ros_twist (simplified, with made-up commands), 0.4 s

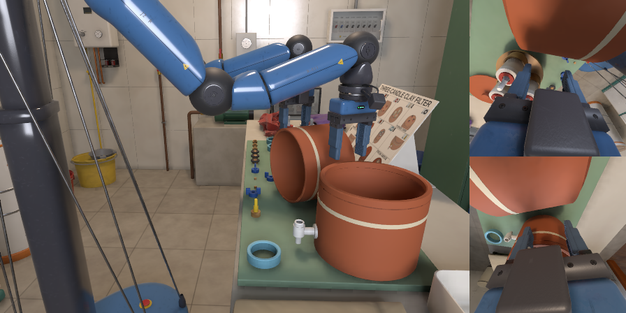R 623 -263 984, 0 0 -100, 99 12 0, 62. L 593 -15 984, 0 0 -100, -99 -12 0, 62. Base. Camera 216 -897 1223, 20 92 -33, 98 -22 -1

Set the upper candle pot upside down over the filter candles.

right_twist: {linear: {x: -0.006, y: 0.003, z: -0.102}, angular: {x: 0.01, y: -0.02, z: 0.00}}
right_gripper: {position: 0.062}
left_twist: {linear: {x: -0.006, y: 0.005, z: -0.102}, angular: {x: -0.02, y: -0.01, z: 0.00}}
left_gripper: {position: 0.062}
cmd_vel: {linear: {x: 0.000, y: 0.000}, angular: {z: 0.000}}
